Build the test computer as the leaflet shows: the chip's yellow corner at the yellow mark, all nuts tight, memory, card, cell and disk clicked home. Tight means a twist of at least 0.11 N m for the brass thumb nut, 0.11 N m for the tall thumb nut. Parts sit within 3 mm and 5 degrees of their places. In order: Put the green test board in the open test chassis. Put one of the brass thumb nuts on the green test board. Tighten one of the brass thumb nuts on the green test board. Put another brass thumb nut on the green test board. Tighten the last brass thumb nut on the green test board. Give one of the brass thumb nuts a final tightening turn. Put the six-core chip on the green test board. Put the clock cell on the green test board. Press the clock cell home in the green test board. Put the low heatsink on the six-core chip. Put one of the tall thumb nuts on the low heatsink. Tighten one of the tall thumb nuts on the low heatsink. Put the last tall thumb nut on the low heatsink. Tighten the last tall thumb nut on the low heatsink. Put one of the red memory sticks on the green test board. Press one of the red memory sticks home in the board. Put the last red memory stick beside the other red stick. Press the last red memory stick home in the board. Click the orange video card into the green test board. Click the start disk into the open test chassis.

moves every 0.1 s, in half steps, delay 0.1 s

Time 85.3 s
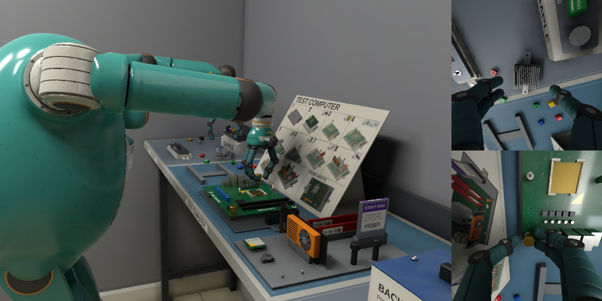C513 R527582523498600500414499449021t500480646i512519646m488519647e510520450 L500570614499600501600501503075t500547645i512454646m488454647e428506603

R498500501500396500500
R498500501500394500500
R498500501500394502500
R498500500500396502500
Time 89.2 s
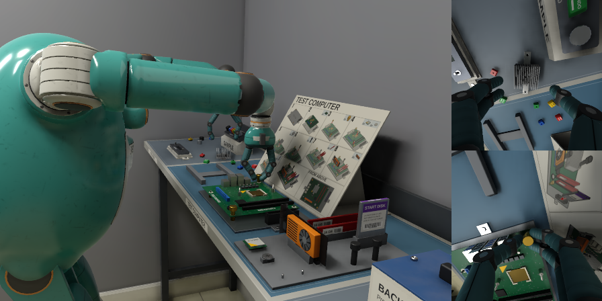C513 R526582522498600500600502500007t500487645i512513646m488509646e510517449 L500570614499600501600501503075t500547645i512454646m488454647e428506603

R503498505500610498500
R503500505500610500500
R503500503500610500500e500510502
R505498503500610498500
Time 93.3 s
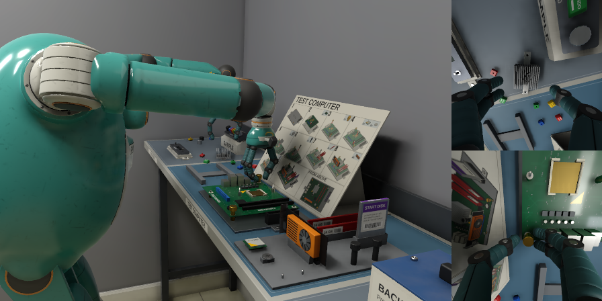C513 R527582523499600500414499449021t500480646i512518647m488519647e510519450 L500570614499600501600501503075t500547645i512454646m488454647e428506603

R498500501502394500500
R498500500502394500500
R498500500500396500500
R498500500500396500500
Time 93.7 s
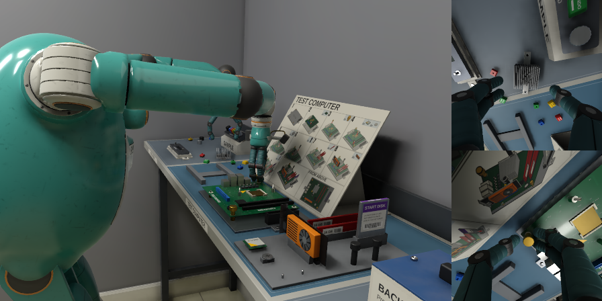C513 R527582523499600500477500403021t500480646i512518647m488519647e510518450 L500570614499600501600501503075t500547645i512454646m488454647e428506603

R498500500500396502500
R498500500500396502500
R498500500500396500500
R499500498500394500500e501504496
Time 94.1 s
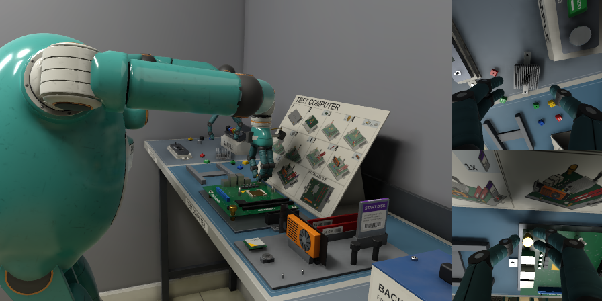C513 R526582523498600500553501415021t500480646i512518647m488519647e510517450 L500570614499600501600501503075t500547645i512454646m488454647e428506603

R500500498500394500500
R499500498500394502500
R499498498500396502500
R500500498500394500500
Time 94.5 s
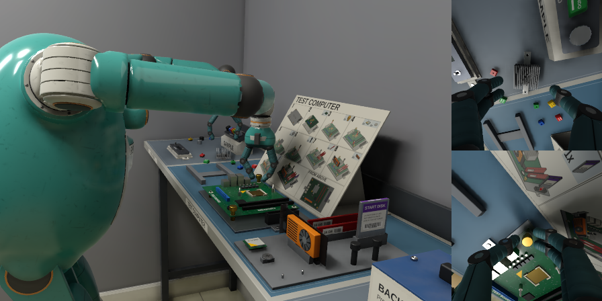C513 R526582522498600500599502489021t500480646i512518647m488519647e510517450 L500570614499600501600501503075t500547645i512454646m488454647e428506603

R502500499502394500500
R502500499501396502500
R500500498500396500500
R500500500500394500500
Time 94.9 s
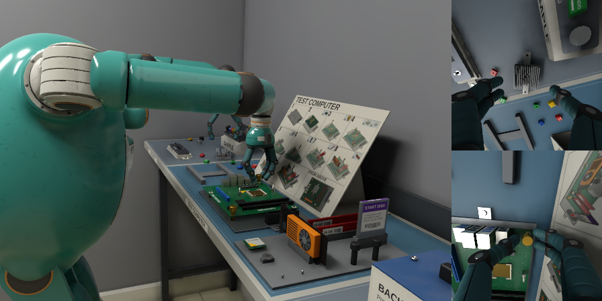C513 R526582522498600500583501556021t500480646i512518647m488519647e511516449 L500570614499600501600501503075t500547645i512454646m488454647e428506603

R502500500500420500500
R500500500500462500500
hold
hold
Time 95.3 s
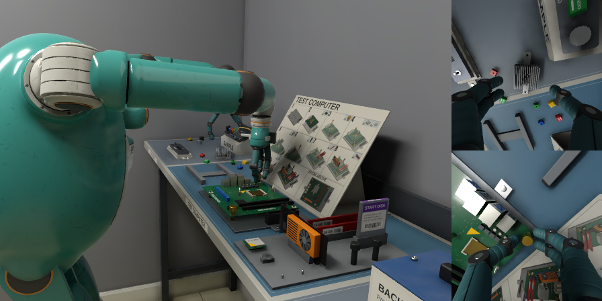C513 R526582522499600500540500592021t500480646i512518647m488519647e511516449 L500570614499600501600501503075t500547645i512454646m488454647e428506603

hold
hold
Rt500506500i500495500m500495500
hold
Rt500506500i500495500m500495500
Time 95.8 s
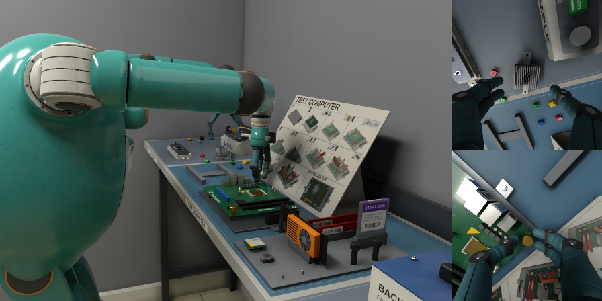C513 R526582522499600500539500592017t500483646i512516647m488517647e511516449 L500570614499600501600501503075t500547645i512454646m488454647e428506603

Rt500506500i500495500m500495500
Rt500500499i500495500m500495500
Rt500500499i500499500m500495500
Rt500506498i500497499m500498499
Rt500512496i500494497m500495497
Rt500513495i500493497m500495497
Rm500494497
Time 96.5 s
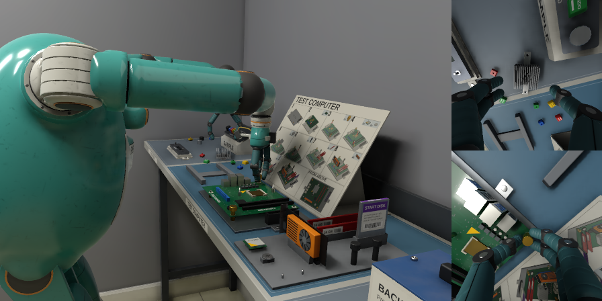C513 R526582522499600500540500592008t500487646i512512647m488512647e511516449 L500570614499600501600501503075t500547645i512454646m488454647e428506603

R502500500500524500500t500511496i500493497
R501500502500568500500i500492497
R500500502500598500500m500493498
R500500502500608500500t500513494i500491496m500493497
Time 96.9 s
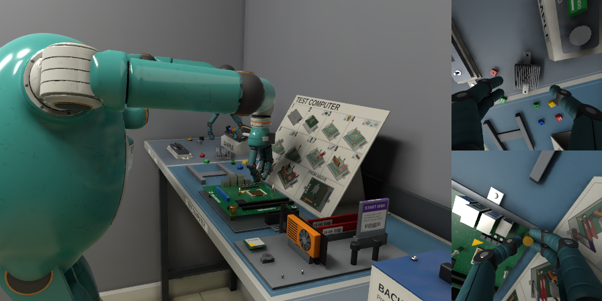C513 R526582522498600500568501574008t500487646i512512646m488511646e511516449 L500570614499600501600501503075t500547645i512454646m488454647e428506603

R501500502500610500500t500514494i500490496m500491497
R501500502500610498500
R501500502499610498500
R501500502500610500500
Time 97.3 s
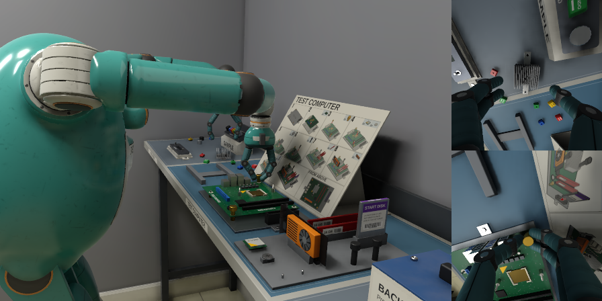C513 R526582522498600500600502500007t500487646i512512646m488511646e510516449 L500570614499600501600501503075t500547645i512454646m488454647e428506603

R503500503500610500500
R503500503500610498500e498510501
R503498503499608498500
R504500501500608500500
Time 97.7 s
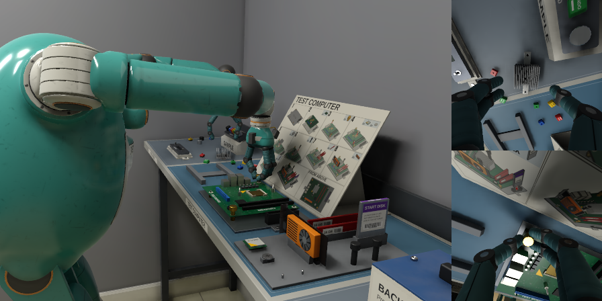C513 R526582523498600500567501426007t500487646i512512646m488511646e510518450 L500570614499600501600501503075t500547645i512454646m488454647e428506603

R504500501500610500500
R504500501500610498500
R504500499499610498500
R504500499500610500500
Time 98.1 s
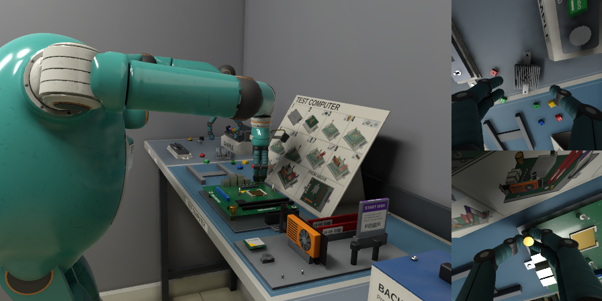C513 R526582523498600501490500400007t500488646i512512646m488511646e510519450 L500570614499600501600501503075t500547645i512454646m488454647e428506603

R502500499500610500500
R502500499498608500500
R502500499498608500500
R500498498500608498500
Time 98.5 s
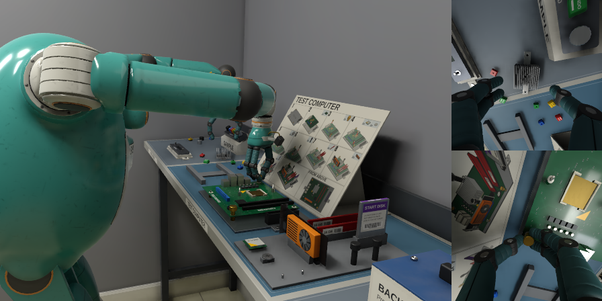C513 R527582523498600500420498440007t500488646i512512646m488512646e510519450 L500570614499600501600501503075t500547645i512454646m488454647e428506603

R501500496500608498500
R500500498500608500500
R499500498500610500500
R499500498500610500500
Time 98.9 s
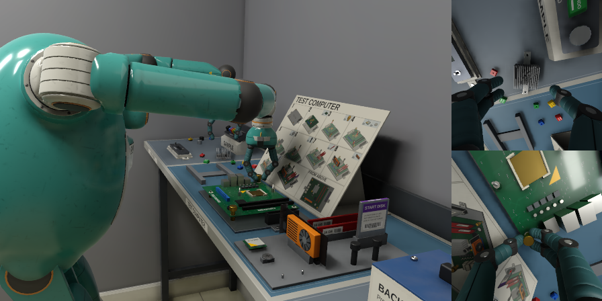C513 R527582522498600500402498519007t500488646i512512647m488511646e510520450 L500570614499600501600501503075t500547645i512454646m488454647e428506603

R499500498500608500500
R498500500498608500500
R498500500498608500500
R498500500500610500500e498514500
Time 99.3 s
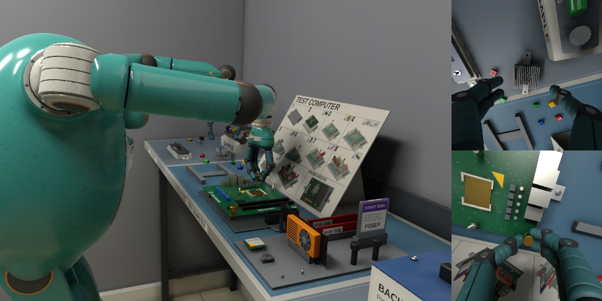C513 R527582522498600500447499585007t500488646i512512646m488511646e510521449 L500570614499600501600501503075t500547645i512454646m488454647e428506603

R498498501500586500500
R500500502500540500500
R500500502
hold
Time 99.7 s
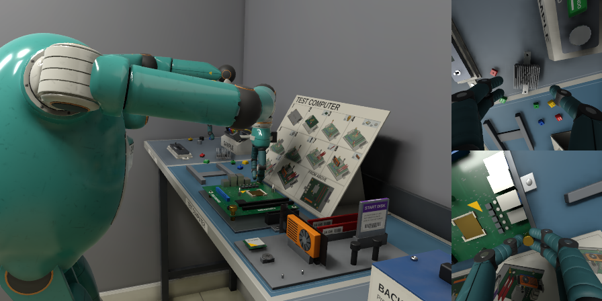C513 R527582522498600500494500600007t500488646i512512646m488511646e509523449 L500570614499600501600501503075t500547645i512454646m488454647e428506603

R500500502500500500500
hold
hold
R500498502500494500500t500507497i500495498m500495498
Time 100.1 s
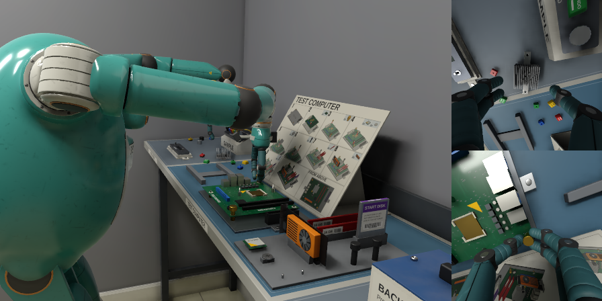C513 R526582522498600500495500600007t500488646i512512646m488511646e509523449 L500570614499600501600501503075t500547645i512454646m488454647e428506603

R500498502500488500500t500501500i500499500m500499500
R500500500500474500500t500499500i500502500m500502500
R500500500500458500500t500498500i500503500m500503500
R502500500500430500500t500497500i500504500m500504500
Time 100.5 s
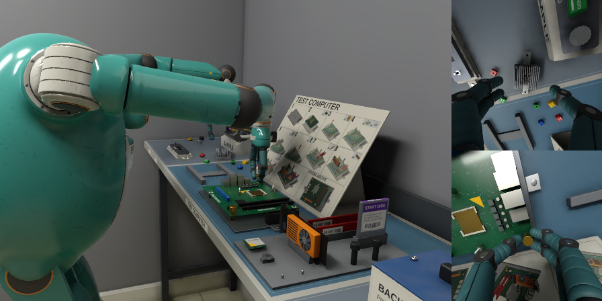C513 R527582522498600500480500598010t500486646i512514647m488512647e509523449 L500570614499600501600501503075t500547645i512454646m488454647e428506603

R502500500500406500500t500495499i500505500m500506500
R502500500500396500500t500495499
R501500502500396502500t500497500i500502500m500503500
R501500502500396502500t500499500
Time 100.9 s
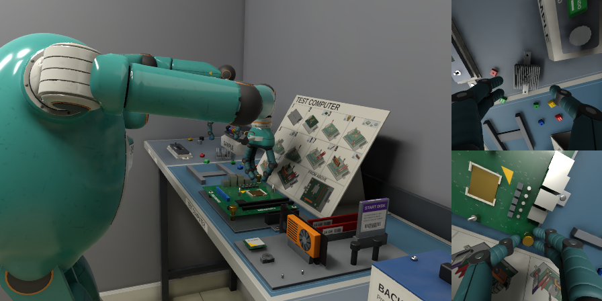C513 R527582522499600500422499562021t500480645i512518647m488518647e510521449 L500570614499600501600501503075t500547645i512454646m488454647e428506603

R501500502502396500500
R502500500502396500500
R500500500500394500500
R500500502500396500500
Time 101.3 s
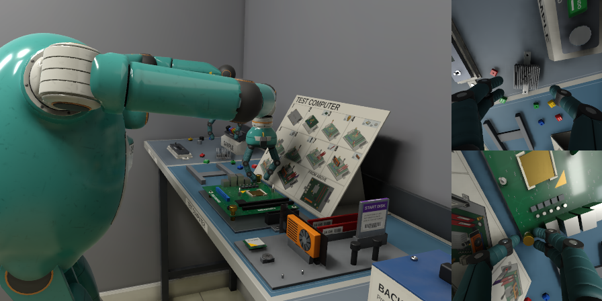C513 R527582523498600501401499487021t500480646i512519647m488518647e510520450 L500570614499600501600501503075t500547645i512454646m488454647e428506603

R500500502500394500500
R500500502500396502500
R498498501500396502500
R498500501500394500500
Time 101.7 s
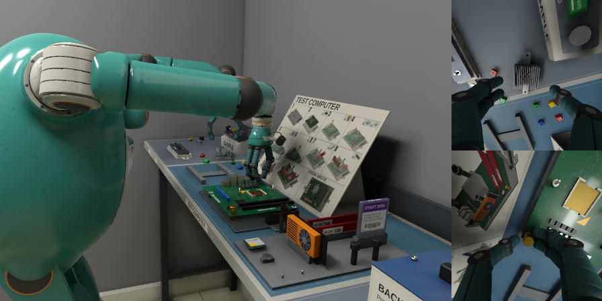C513 R527582523498600500440499420021t500480646i512519647m488518647e510519450 L500570614499600501600501503075t500547645i512454646m488454647e428506603

R498500500500394500500
R498500500500396500500
R498500501502396500500
R498500500501396502500
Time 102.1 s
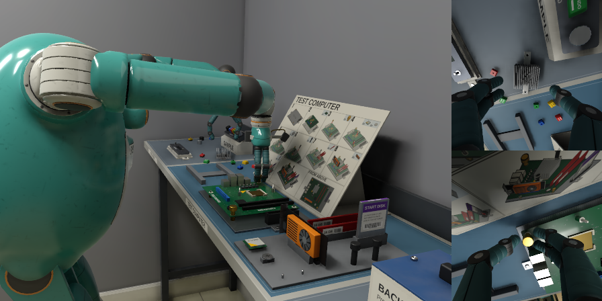C513 R526582523499600500516500401021t500480646i512519647m488518647e510518450 L500570614499600501600501503075t500547645i512454646m488454647e428506603

R499500498500396502500
R500500500500394500500
R498500500500394500500
R499498498500396500500e503504497
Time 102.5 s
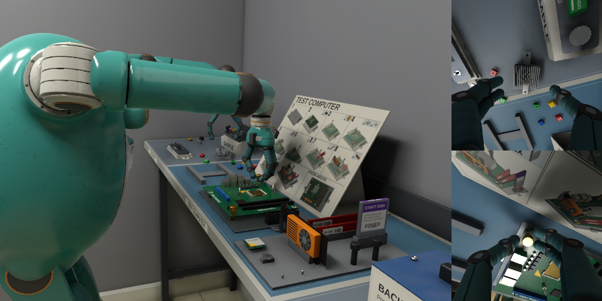C513 R526582523498600500582501442021t500480646i512519647m488518647e510517450 L500570614499600501600501503075t500547645i512454646m488454647e428506603

R500500498500396500500
R500502498500396502500
R500498498500394502500
R500498498502396500500
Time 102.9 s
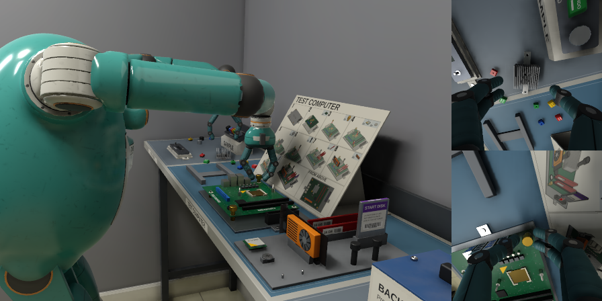C513 R526582522498600500598502519021t500480646i512519647m488518647e510517450 L500570614499600501600501503075t500547645i512454646m488454647e428506604

R500500498502396500500
R502500499500394500500
R502500499500402500500
R500500500500440500500
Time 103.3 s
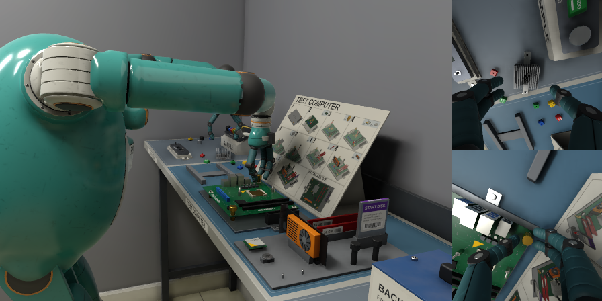C513 R526582522499600500555500583021t500480646i512519647m488518647e511516449 L500570614499600501600501503075t500547645i512454646m488454647e428506603

R500500500500480500500
hold
hold
Rt500505500i500495500m500496500
Ri500494500m500495500
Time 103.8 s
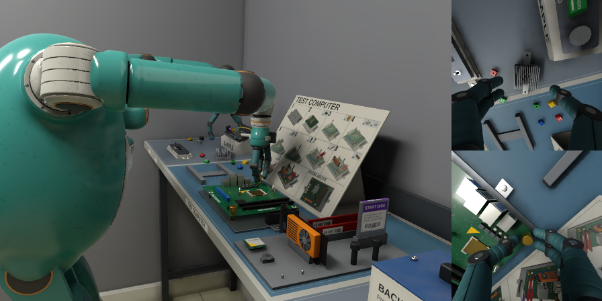C513 R526582522499600501540500592021t500480646i512518647m488518647e511516449 L500570614499600501600501503075t500547645i512454646m488454647e428506603

Rt500505500m500495500
Rt500505500i500494500m500495500
Rt500501500i500497500m500495500
Ri500499500m500495500
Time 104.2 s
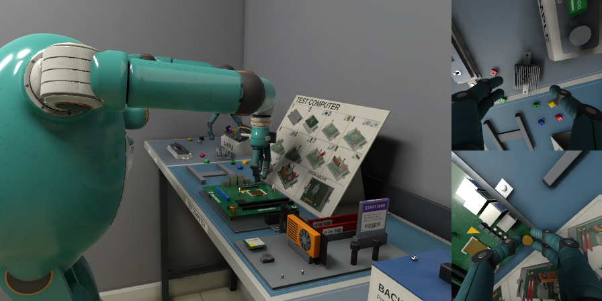C513 R526582522499600501540500592011t500485646i512514647m488513647e511516449 L500570614499600501600501503075t500547645i512454646m488454647e428506603

R500502500t500502499i500497499m500499500
Rt500508497i500493497m500497498
Rt500512495i500490496m500494497
Rt500511496i500491497
R500500500500508500500m500494497
R500500500500546500500i500491497
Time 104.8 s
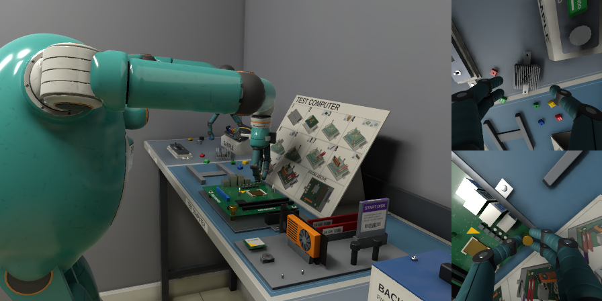C513 R526582522499600501542500591008t500486645i512512647m488511646e511516449 L500570614499600501600501503075t500547645i512454646m488454647e428506603

R500500502500586500500t500510496
R500500502500604500500m500494498
R500500502500610500500t500511496
R499500504500610500500t500512495i500490496
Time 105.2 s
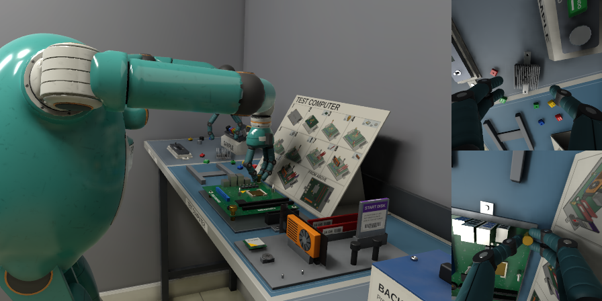C513 R526582522498600500587501549007t500486645i512512647m488510646e511516449 L500570614499600501600501503075t500547645i512454646m488454647e428506603

R499500504500608500500m500493497
R501500504500608500500t500514494i500489495m500492497
R501500504498610500500
R501500504499608498500i500489496
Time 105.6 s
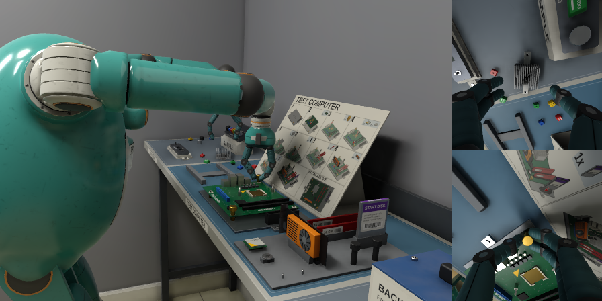C513 R526582522498600500595502468007t500487645i512511647m488510646e510517449 L500570614499600501600501503075t500547645i512454646m488454647e428506603

R503500503500608498500
R503500503500608498500
R503500503500608498500e498510501
R504500501500610498500
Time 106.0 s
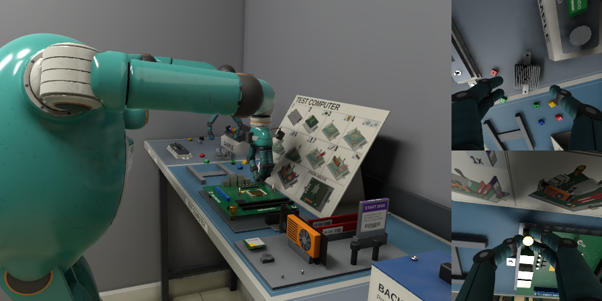C513 R526582523498600500541501409007t500487645i512512647m488510646e510517450 L500570614499600501600501503075t500547645i512454646m488454647e428506603

R504500501500610500500
R504500501500610500500
R504500499500610500500
R504500499499608498500
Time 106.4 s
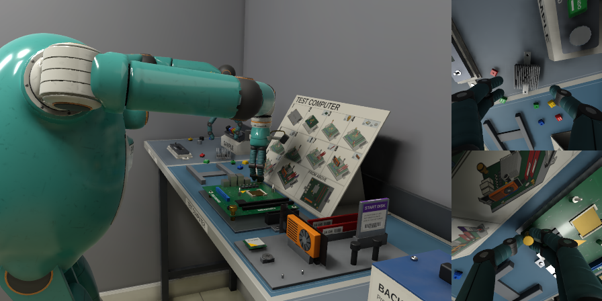C513 R526582523498600500460500408007t500487645i512512647m488510646e510519450 L500570614499600501600501503075t500547645i512454646m488454647e428506603

R504500499499610498500
R503500497500610500500
R503500497500610500500
R501500496500608500500
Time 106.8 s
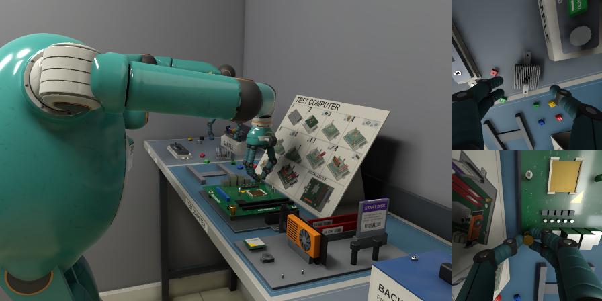C513 R527582523498600500405498469007t500487645i512512647m488510646e510520450 L500570614499600501600501503075t500547645i512454646m488454647e428506603

R501500496500608498500
R500500498498608500500
R499500498498608500500
R499500498500608498500
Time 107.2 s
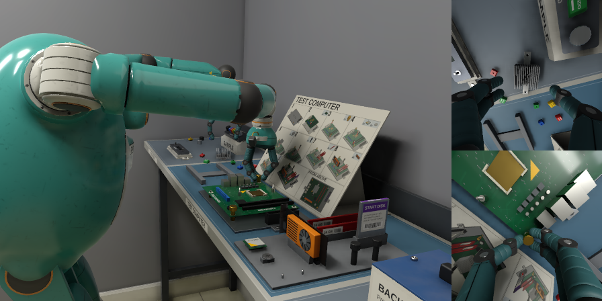C513 R527582522498600500413498549007t500487645i512512647m488510646e510520450 L500570614499600501600501503075t500547645i512454646m488454647e428506603

R499500498500608498500
R498500500500610500500
R498500500500600500500
R498500500500564500500
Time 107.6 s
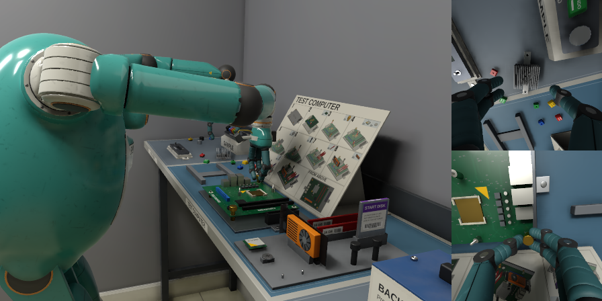C513 R527582522498600500476499597007t500487645i512512647m488510646e510522449 L500570614499600501600501503075t500547645i512454646m488454647e428506603

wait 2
R500500502500500500500
hold
Rt500509496i500491496m500494497
R500500500500496500500t500503499i500497499m500498499
